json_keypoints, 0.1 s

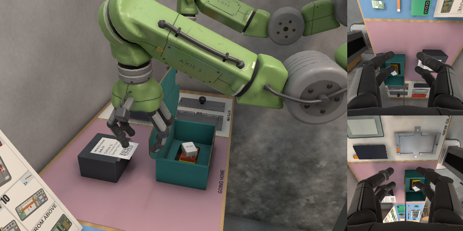R 544 -209 1014, 0 14 -99, -100 0 0, 47, tips 18 -32 147, 18 31 146, -18 31 146, -18 -31 146. L 546 210 1014, -1 -14 -99, 100 0 -1, 47, tips 18 32 146, 18 -31 147, -18 -32 147, -18 32 146. Base. Camera 383 658 1342, 19 -85 -50, -97 -23 3
{"right": {"points": [544.8, -225.1, 1132.7, 577.8, -208.5, 1013.8, 511.0, -208.8, 1013.9], "thumb": [18.4, -31.6, 147.1], "index": [18.4, 31.2, 146.1], "middle": [-18.4, 31.1, 146.4], "ring": [-18.4, -30.9, 146.4]}, "left": {"points": [546.7, 227.1, 1133.1, 579.4, 210.3, 1014.1, 512.7, 210.4, 1014.4], "thumb": [18.4, 31.6, 146.5], "index": [18.4, -31.1, 146.6], "middle": [-18.4, -31.8, 146.5], "ring": [-18.4, 31.7, 146.2]}, "base": [0.0, 0.0, 0.000]}

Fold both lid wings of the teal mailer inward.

{"right": {"points": [538.7, -225.2, 1135.7, 572.5, -208.6, 1017.0, 505.5, -208.8, 1016.8], "index": [18.4, 31.6, 146.2], "middle": [-18.4, 31.2, 146.3], "ring": [-18.4, -31.7, 146.5]}, "left": {"points": [540.5, 227.0, 1135.9, 573.9, 210.3, 1017.1, 507.0, 210.3, 1017.1], "thumb": [18.4, 31.0, 146.3], "index": [18.4, -31.1, 146.3], "middle": [-18.4, -32.2, 146.5], "ring": [-18.4, 32.1, 146.2]}}
